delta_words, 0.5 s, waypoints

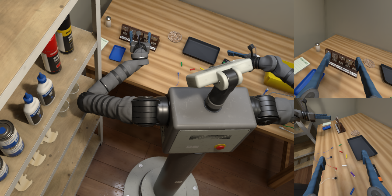R 576 1327 1042, -72 55 42, 51 2 86, 124. L 111 1335 1188, 2 35 94, 100 -2 -2, 86. Camera 1495, 10 86 50, 99 -11 0

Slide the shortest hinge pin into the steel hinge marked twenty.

R right 0 L right 1 up 21 near 21 tipnear 11 cw 1 tipleft 1
